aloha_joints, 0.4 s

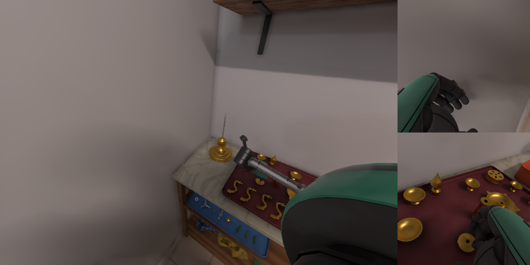R joints -8 50 -4 110 9 -107 140, 349 -497 67, 30 -18 -94, -53 -84 -1, 29, tips 16 16 107, 16 77 108, 6 43 75, -10 40 66, -21 39 59. L joints -41 12 0 132 3 -54 6, 268 230 -13, -3 4 -100, -100 5 3, 39, tips 15 -20 124, 21 -74 125, 4 -74 126, -12 -75 122, -28 -76 109. Torso joints 377. Base. Head -28 33. Camera 88 -41 604, 73 -39 -56, -46 -89 1
[-0.718, 0.205, 0.004, 2.303, 0.050, -0.950, 0.107, 0.41, 0.015, -0.020, 0.124, 0.021, -0.074, 0.125, 0.004, -0.074, 0.126, -0.012, -0.075, 0.122, -0.028, -0.076, 0.109, -0.143, 0.864, -0.063, 1.917, 0.154, -1.861, 2.450, 0.30, 0.016, 0.016, 0.107, 0.016, 0.077, 0.108, 0.006, 0.043, 0.075, -0.010, 0.040, 0.066, -0.021, 0.039, 0.059, 0.377, 0.000, 0.000, 0.000, -0.481, 0.578]

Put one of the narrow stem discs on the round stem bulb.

[-0.719, 0.205, 0.004, 2.305, 0.051, -0.952, 0.107, 0.41, 0.015, -0.019, 0.124, 0.021, -0.074, 0.125, 0.004, -0.074, 0.125, -0.012, -0.075, 0.122, -0.027, -0.077, 0.109, -0.155, 0.786, -0.048, 1.873, 0.135, -1.973, 2.617, 0.30, 0.016, 0.016, 0.107, 0.016, 0.077, 0.107, 0.006, 0.044, 0.075, -0.010, 0.040, 0.067, -0.021, 0.039, 0.059, 0.377, 0.000, 0.000, 0.000, -0.480, 0.577]
